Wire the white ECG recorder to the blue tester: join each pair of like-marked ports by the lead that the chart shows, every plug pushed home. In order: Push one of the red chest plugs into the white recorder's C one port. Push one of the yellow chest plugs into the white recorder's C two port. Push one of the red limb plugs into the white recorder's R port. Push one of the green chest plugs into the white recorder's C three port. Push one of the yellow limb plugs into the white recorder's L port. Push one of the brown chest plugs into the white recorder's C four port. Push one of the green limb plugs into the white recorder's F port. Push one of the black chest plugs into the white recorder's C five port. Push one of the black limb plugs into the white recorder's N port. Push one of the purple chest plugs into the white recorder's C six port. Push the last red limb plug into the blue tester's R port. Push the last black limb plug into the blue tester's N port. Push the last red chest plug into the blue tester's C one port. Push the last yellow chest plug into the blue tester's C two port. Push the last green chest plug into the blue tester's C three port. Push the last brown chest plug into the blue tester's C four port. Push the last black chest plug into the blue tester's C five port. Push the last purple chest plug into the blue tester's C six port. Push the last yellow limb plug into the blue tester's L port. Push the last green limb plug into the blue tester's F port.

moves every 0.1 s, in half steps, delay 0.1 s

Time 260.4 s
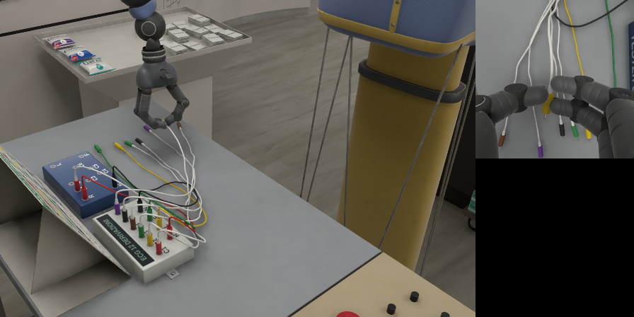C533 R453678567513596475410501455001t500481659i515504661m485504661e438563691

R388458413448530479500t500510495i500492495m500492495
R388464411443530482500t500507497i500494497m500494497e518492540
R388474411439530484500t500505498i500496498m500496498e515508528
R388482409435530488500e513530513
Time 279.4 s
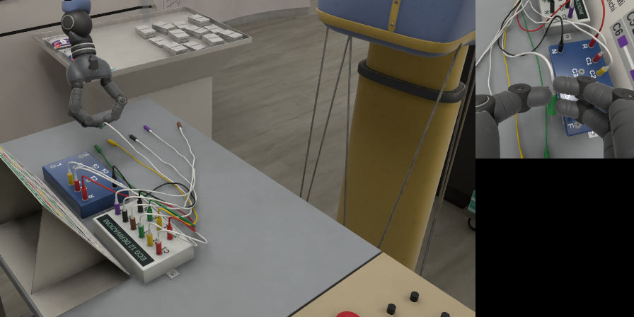C533 R421670549525574438407501463001t500485658i515507660m485511660e441564696

R478490421443546486500t500509495i500493496m500493496e522536526
R482502436445542491500
R487516450446538495500
R493530465448536497500t500510495i500492496m500492496
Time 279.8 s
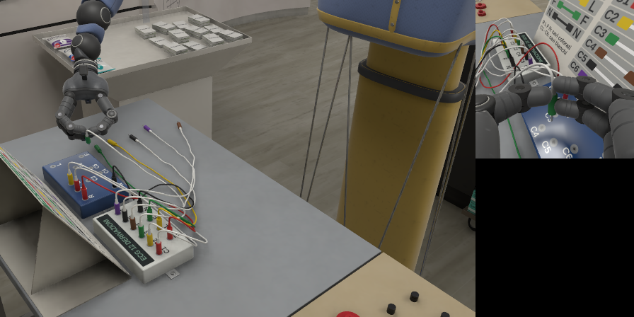C533 R416670534508544411400500491001t500485659i515507660m485511660e445574699

R500542478448534501500
R503554492449530503500t500511493i500491495m500491495
R506556501457526504500
R506546501465522505500t500512493i500490495m500489495
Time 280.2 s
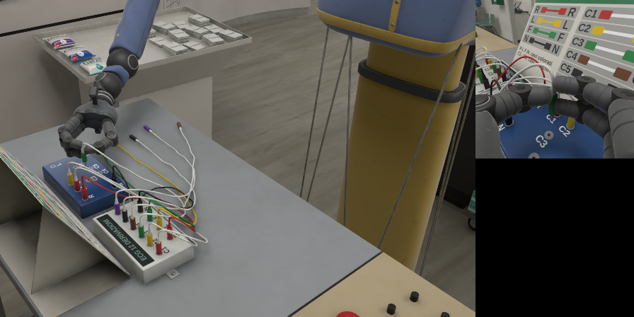C533 R415679531489513401401500511000t500486659i515507660m485511660e451595696

R506528501478514504500e527572474
R506512503t500513492i500489494m500489494
R502500500496504502500t500514491i500489493m500488493
hold
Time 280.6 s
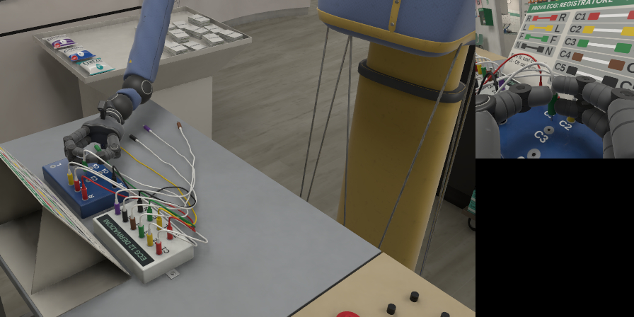C533 R415683532483503401401500517000t500485659i515506661m485510661e455604693

hold
R506506505
R509516509
R508514505
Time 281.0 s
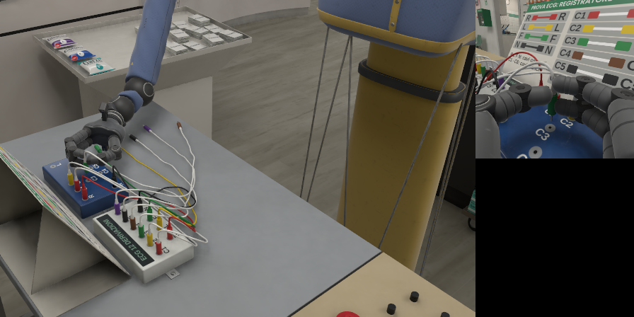C533 R416685532483503402402500517000t500485659i515506661m485510661e456605693

R502508496
R501508492
R501508492
R503506494
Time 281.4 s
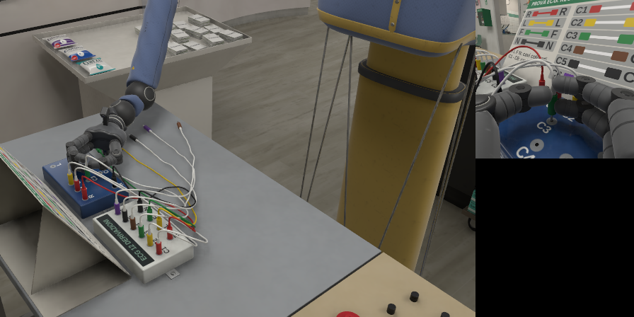C533 R415687531483503402402500517000t500486659i515506661m485510660e456607691

R504506498t500516490i500487492m500487493
R504506502t500518489i500486491m500485492
R504508504500500498500t500519487i500484490m500484491
R504506504
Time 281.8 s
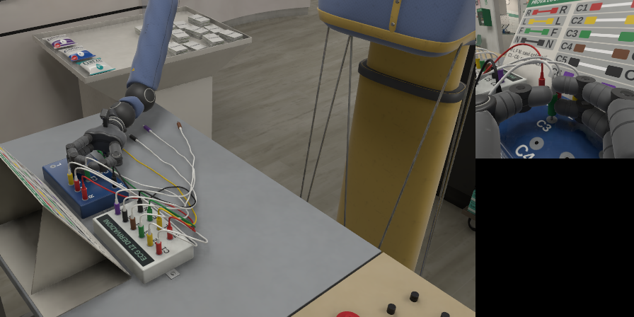C533 R415689531483503402402500517000t500486660i515506661m485511661e456608691

Rt500520486i500484489m500483490
hold
hold
R504508502
R504514502
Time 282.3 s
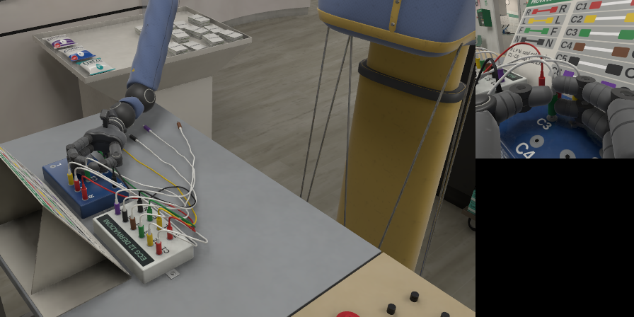C533 R415689531483503402402501517000t500486660i515506661m485510661e456608691

R504518502
R504522502
R504524502
R504518502
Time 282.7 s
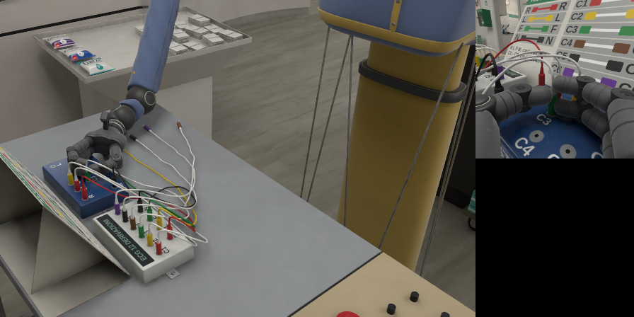C533 R415690532483502402402501517000t500486660i515506661m485510661e457610690

hold
hold
R504512502
R504504502
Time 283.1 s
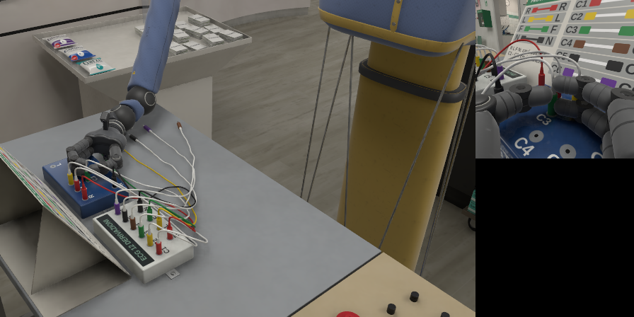C533 R415690532483502402402501517000t500486660i515506661m485510661e457610690

hold
hold
Rt500519487i500484490
Rt500514491i500491493m500490493
Rt500502496i500504497m500501497
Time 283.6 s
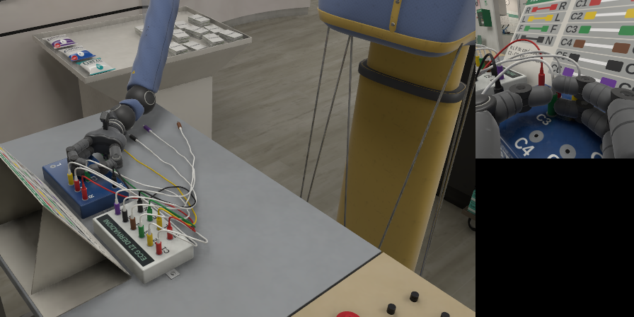C533 R415690532483503402402501517000t500486660i515506661m485510661e457610691

Rt500493499i500513499m500509499
Rt500491500i500514500m500511500
Rt500491501i500512501m500510501
R504494500t500496500i500505500
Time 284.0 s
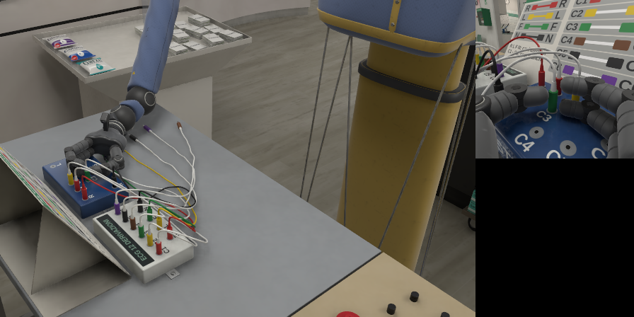C533 R415692532483503402402501517019t500478659i515519660m485520660e457610691

Ri500501500
Rt500501500m500499500
R505494511
R506490519
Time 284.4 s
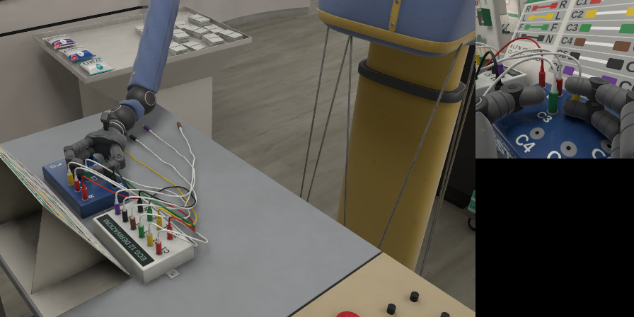C533 R416691532483503402402501517021t500478658i515521660m485521660e457609691

R506488525
R506490521e497488510
R505494513
hold
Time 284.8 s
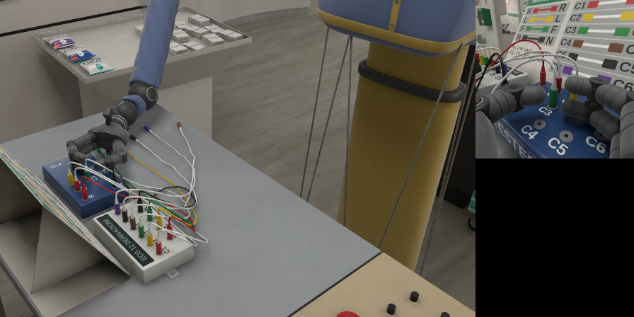C533 R416690537483503402402501517020t500478659i515520660m485520660e457606694

hold
hold
R503470508508500499500
R504440517518500498500t500503499i500498499m500498499
R504408524528500497500t500502500i500498500m500498500e478388564
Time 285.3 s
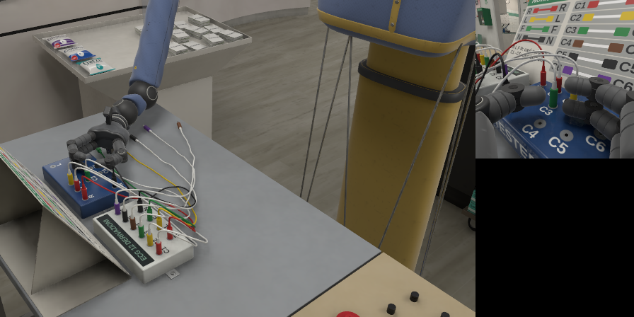C533 R416686538482507402402501518020t500478659i515520660m485520660e455599698

R511396531537498494500t500503498i500497499m500497499e483368573
R520400546547492493500t500506497i500494498m500494498e489352575
R528416559555484493500t500500501i500500501m500500501e492348563
R538444568559476494500i500501501m500501501
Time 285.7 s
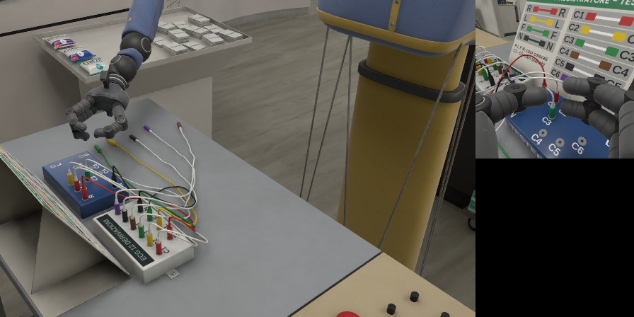C533 R419668545486535407401500515011t500483656i515516659m485516659e452569713

R541470572559472496500t500497502
R547488577559470498500
R549492579558470502500
R550494579560468504500
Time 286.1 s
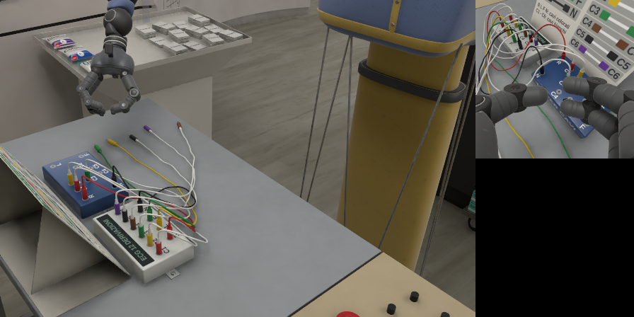C533 R428663561502569428400499497015t500480659i515518660m485518660e452553718

R559498590564470506500
R570508605565472508500
R575518614561476510500
R577530618551484511500
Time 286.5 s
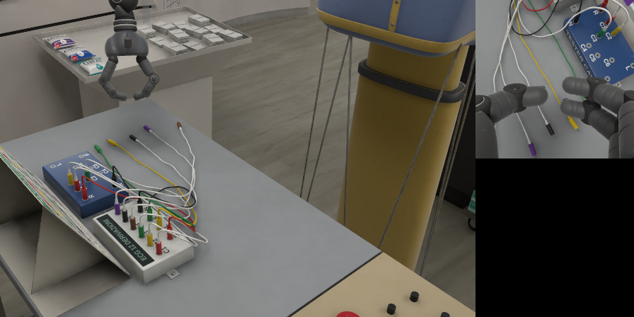C533 R441665583508593463403499477015t500480659i515518660m485518660e451553716

R579542618541492510500
R579550618533498507500
R573552612530502505500
R570556605526502505500
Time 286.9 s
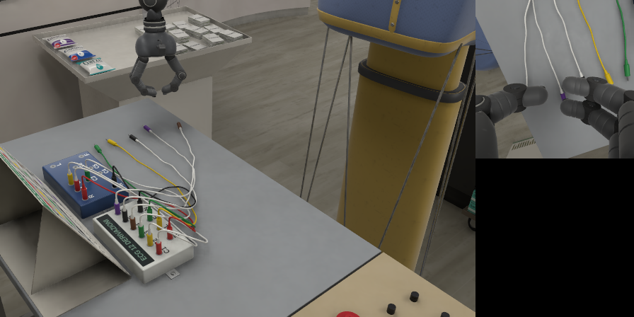C533 R457674608502599489404499472015t500480659i515518660m485518660e452552718

R553558576518502504500
R529560537
R509544511504500500500
hold
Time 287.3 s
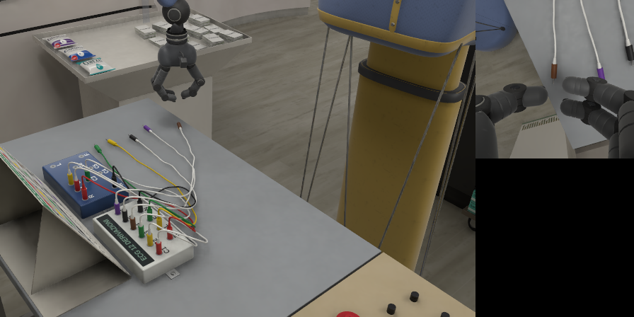C533 R465687621500600499404500474015t500480659i515518660m485518660e453555718

R504500498
hold
hold
hold
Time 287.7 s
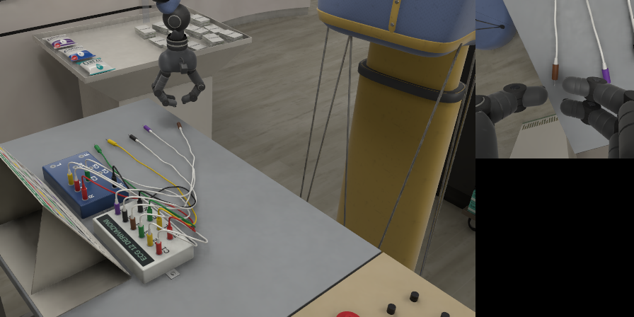C533 R465688622500600500404500474015t500480659i515518660m485518660e453555718

R503528490
R506558482
R506578478e491554471
R506578480
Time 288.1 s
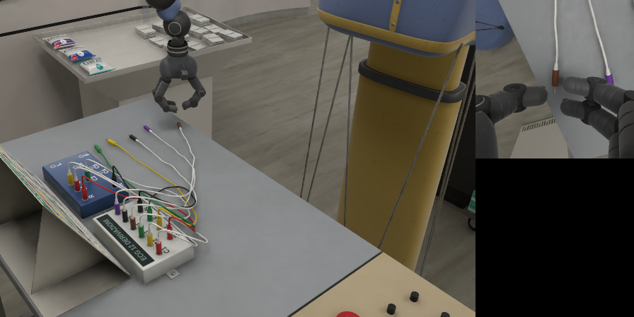C533 R466696619500600500404500473015t500480659i515518660m485518660e451564714

R505562486500498502500
R506542499
R504518500
R504504500
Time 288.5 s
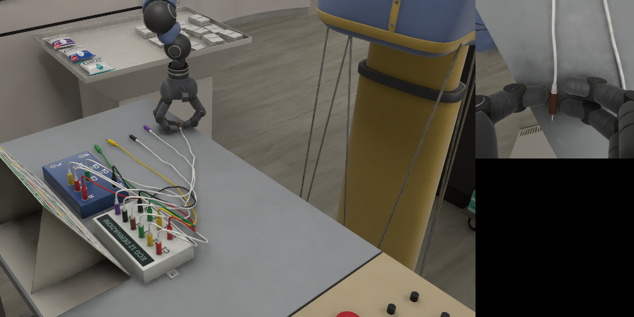C533 R466708617500600500404500473015t500481658i515518659m485518659e451570711

Ri500501501m500501501
Rt500499501
Rt500504501i500497501m500497501
Ri500496501m500496501
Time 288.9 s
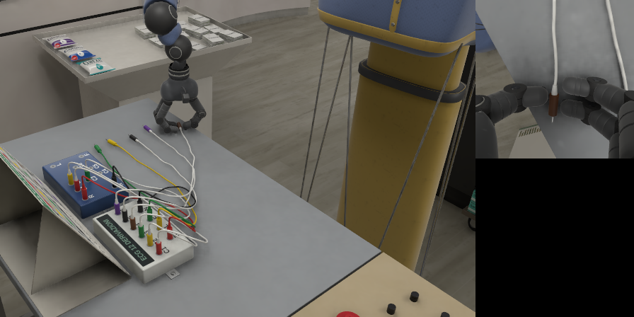C533 R466709617500600500404500473014t500481658i515518659m485518659e451570711

hold
Rt500503501i500496501m500496501
Rt500503501i500496501m500496501
Rt500498501i500496501m500501501
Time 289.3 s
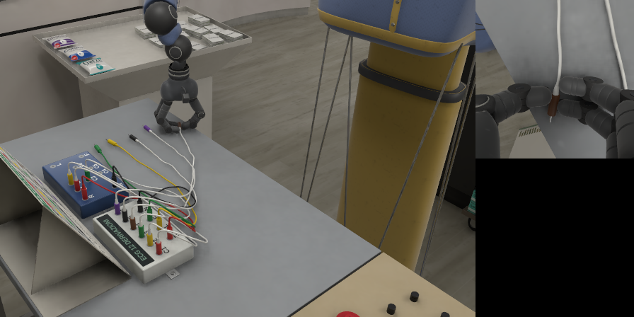C533 R466708617500600500404500473005t500485658i515513660m485514660e451570711

Ri500495500
Rt500502499i500498499m500498499
Rt500510495i500494496m500492496
Rt500516491i500489494m500487494
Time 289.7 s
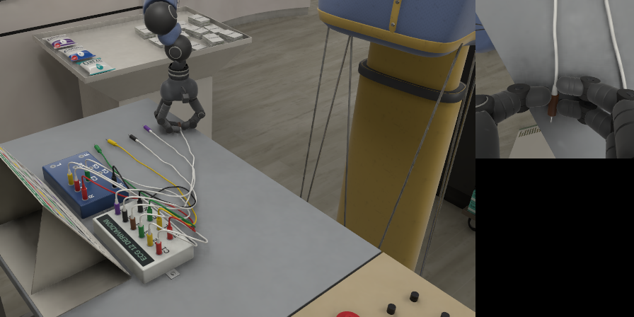C533 R466709617500600500404500473004t500486657i515511659m485513659e451570711

R504498500t500517490i500487493m500486493
R504480500t500515491
R504456500t500513492i500489494m500488494
R505424494500494500500t500511493i500490495m500489495
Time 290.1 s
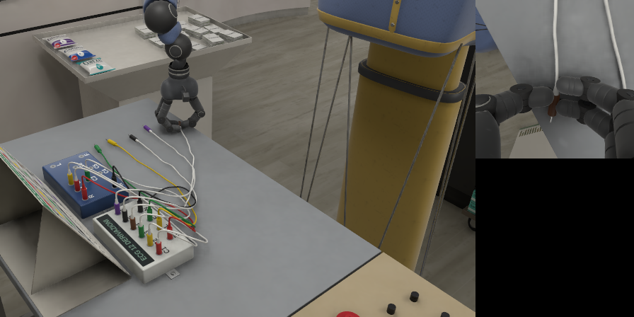C533 R466705617500600500404500473002t500487657i515511659m485512659e451568712

R502402484498488498500t500509495i500492496m500491496
R482396454486492495500t500507496i500494497m500492497
R459404424475502491500
R440422400463512488500t500509495i500493496
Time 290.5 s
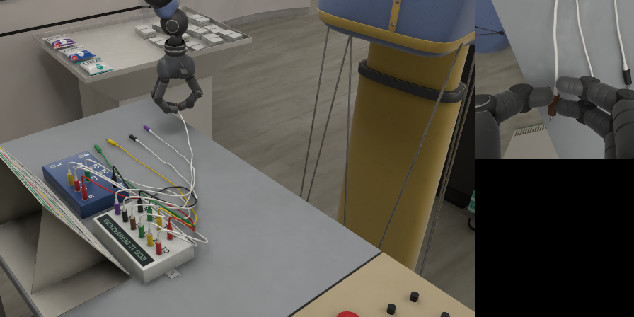C533 R462685608503600490405499469002t500487658i515511659m485512660e451558715

R427438388455518486500
R421448382449522487500t500510494i500492496m500491495
R423454380445522489500
R426462378441522490500t500511494i500491496m500490495
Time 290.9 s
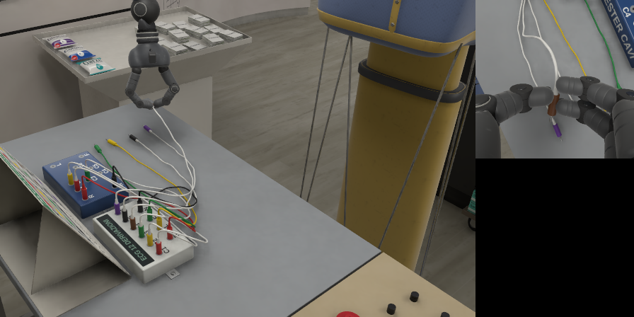C533 R446674583508590458401500483002t500487658i515510659m485512660e452553718

R424470378436522494500
R424480376434524498500t500512493i500491495m500489495
R426490376432524499500e494562475
R433502383430524501500t500513491i500490494m500488494
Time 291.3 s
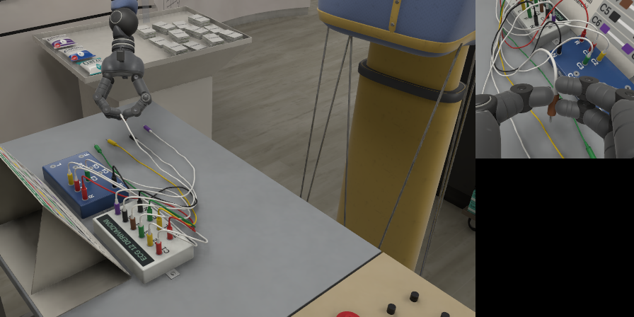C533 R430669556502564423400501498001t500487658i515510660m485511660e451561715

R440514396429522503500
R464542434433520505500t500514491i500489494
R485562470437520508500
R501564494447516509500t500515490i500488493m500487493
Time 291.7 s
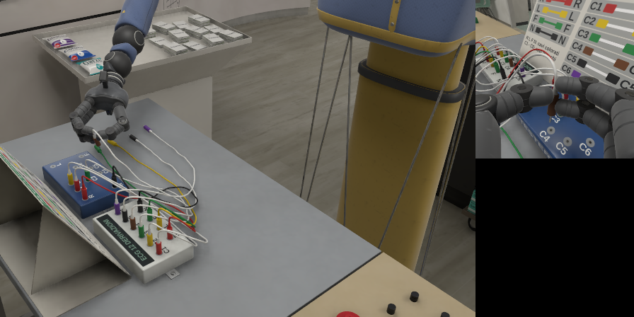C533 R420676540489523403401501511001t500487658i515510660m485511660e454587706

R506554501459514508500
R506532503473510505500
Rt500517489i500487492m500486492
hold
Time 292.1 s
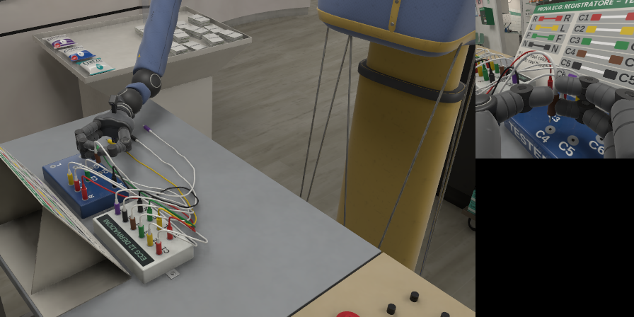C533 R420683540483503401401500517001t500487658i515510660m485511660e460604702

hold
R502498500t500518488i500486492m500484492
hold
hold
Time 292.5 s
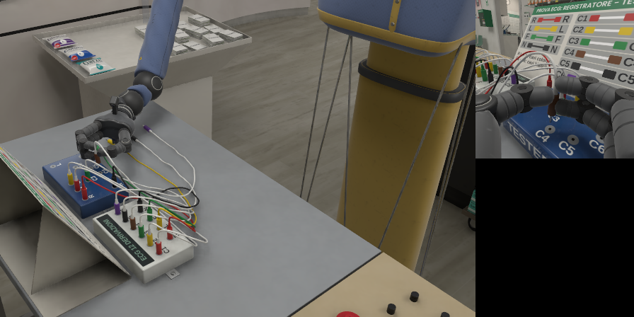C533 R420683540483503402402500517000t500488659i515510660m485511660e461605702

hold
hold
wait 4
R504506502e497504494
R504514502
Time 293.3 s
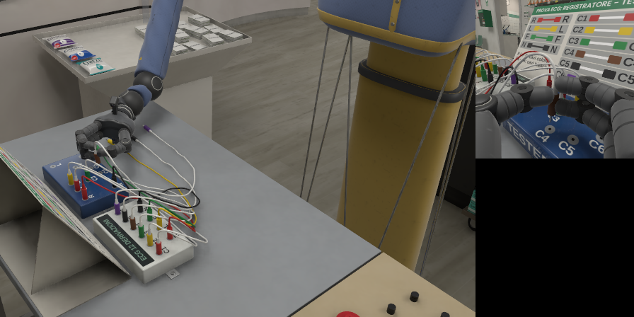C533 R420683540482503402402500518000t500488659i515509660m485511660e460605702

R502514498
R503510494
R503508492
R503508492
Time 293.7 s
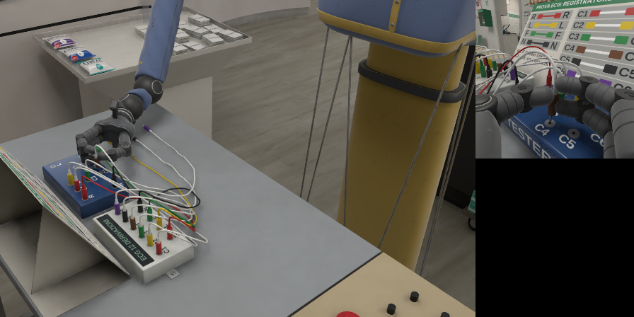C533 R420687539482503402402500518000t500488659i515509660m485511660e461607700

R502506496
R504506502
R507510507501500506500
R511508511501500510500
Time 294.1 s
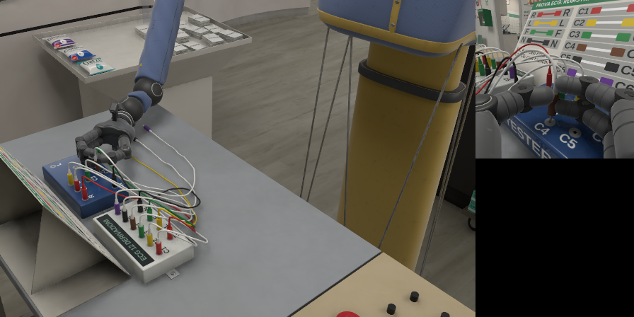C533 R420688539483503402402500517000t500488659i515510660m485511660e461608699

R509506511501500508500
R505502507
Rt500519487i500485491m500483490
hold
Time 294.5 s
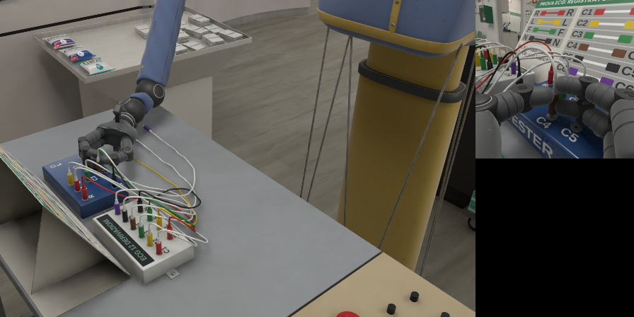C533 R421689540483502402402495517000t500488659i515509660m485511661e461608700

hold
R504506504
R504512504
R504516504
R504520504
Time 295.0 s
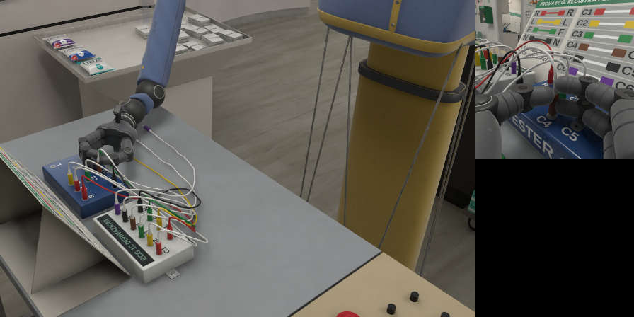C533 R421690540483502402402495517000t500488659i515509660m485512661e462609699

R504520504
R504516504
hold
hold
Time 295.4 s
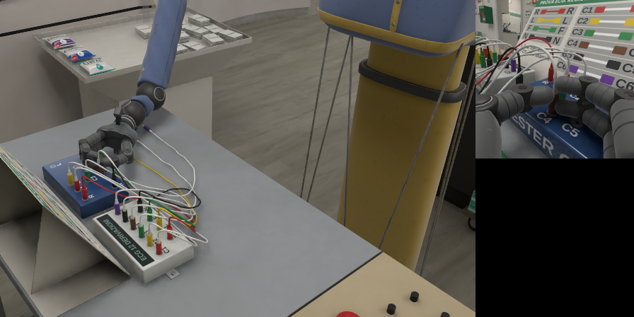C533 R421691540482502402402495517000t500488660i515509660m485511661e462610699

R504508504
R504502504
R504500504
hold
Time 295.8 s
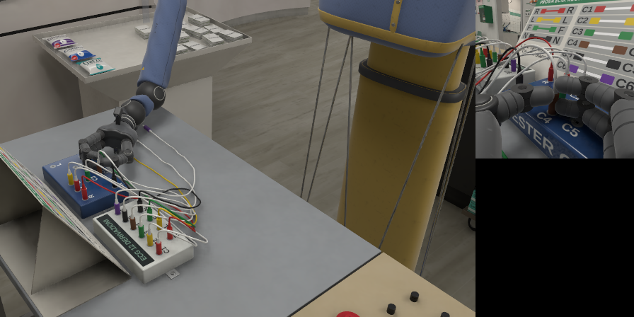C533 R421691540483502402402495517000t500488660i515509660m485511661e462610699

hold
Rt500517488i500487492m500485491
Rt500507494i500496496m500494495
Rt500495498i500507499m500505498
Rt500490499i500511500m500509499
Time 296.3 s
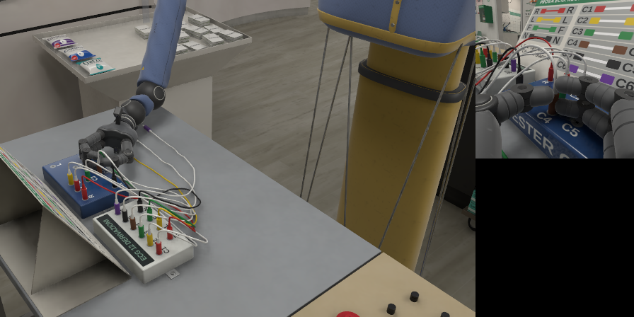C533 R421691540482502402402495517002t500487659i515510659m485512660e462610699

Rt500490500i500512501m500510500
Rt500493501i500507501m500507501
Rt500498500m500502500
R502496498
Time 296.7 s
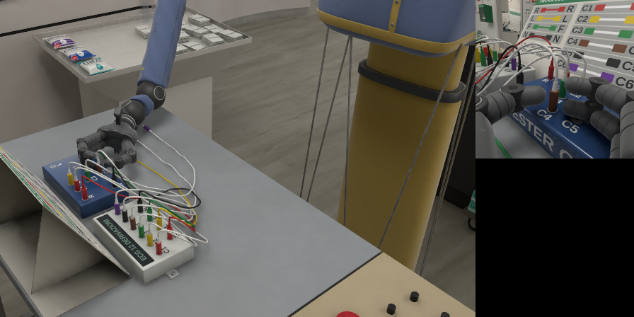C533 R421691541482503402402495517021t500477659i515521660m485521660e462610700

R504494504
R505492515
R506490523
R506490525
R506494519
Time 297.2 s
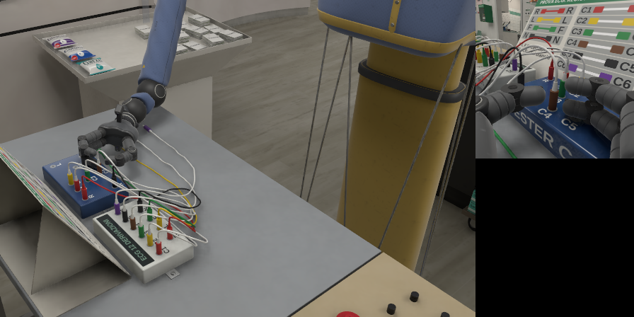C533 R422690544482503402402495517021t500478658i515521660m485521660e462607702

hold
hold
R502496498
hold
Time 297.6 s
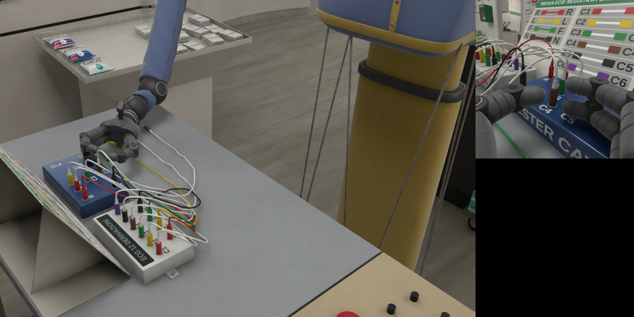C533 R422690545482503402402495517021t500478658i515521660m485521660e462607703

R504484504504500498500t500502500i500499500
R505462511512500497500t500505498i500496498m500497499e478442520
R504434518520500498500t500503499i500498499m500499499e472406539
R506410523528500497500t500505498i500496498m500496498e473378552
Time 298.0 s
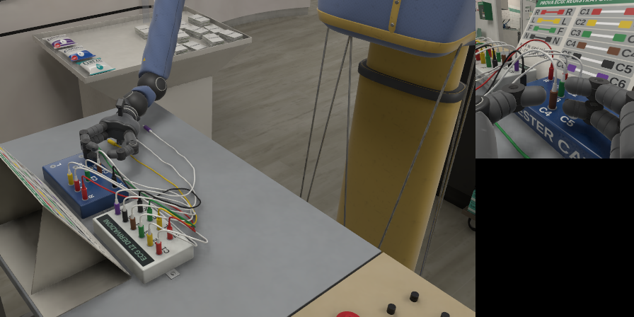C533 R422685547482509402402495517016t500480658i515519659m485520659e459596708

R507404527535494495500t500506497i500495498m500495498
R507408533543488494500
R506422537547480495500t500496502i500502502m500501502
R506448539547472495500
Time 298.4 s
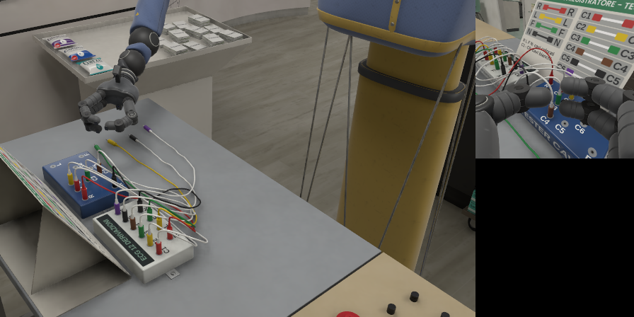C533 R423667553487534407401495512006t500486655i515514658m485515658e454565717

R506474539547466497500
R504486537548462499500
R504490537548462503500
R507492535548462505500
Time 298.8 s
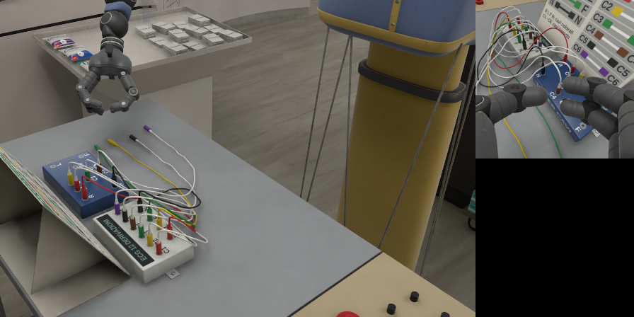C533 R425663561507563423401496487016t500480658i515518660m485518660e452555718

R509494535549460509500
R508492537549458513500
R512498545553458517500
R516510558556458524500
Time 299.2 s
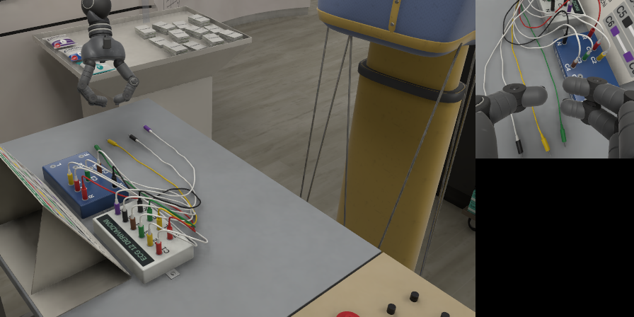C533 R426663569518583447407496462016t500480658i515518660m485518660e449559712

R521530574554460527500
R525552593548466527500
R526568599540476526500
R525576593532484523500
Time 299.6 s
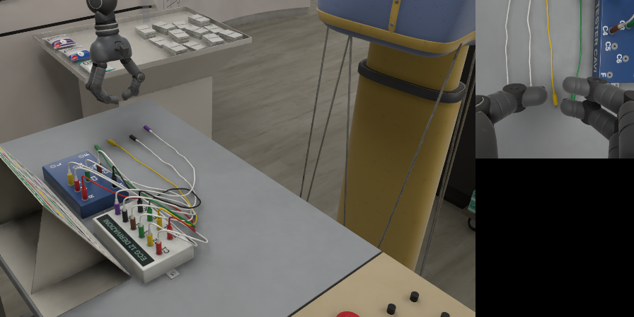C533 R430672589509599487423499436016t500480658i515518660m485518660e445565703

R519574568523490516500
R511564531
R505546507e497516488
hold
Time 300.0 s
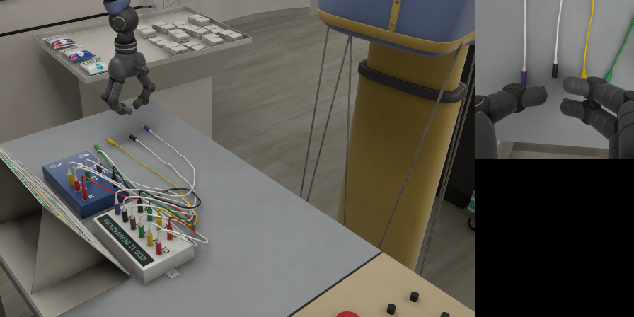C533 R432687601500600499427500432016t500480658i515518660m485518660e445568702

R504502498
hold
hold
R509526495
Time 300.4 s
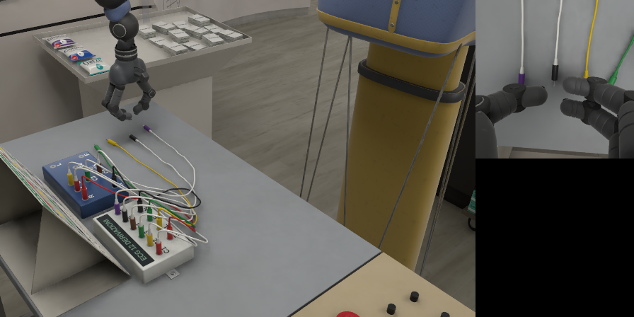C533 R433688601500600500427500432016t500480658i515518660m485518660e445568702

R513558487
R516578483
R515576485
R513562491
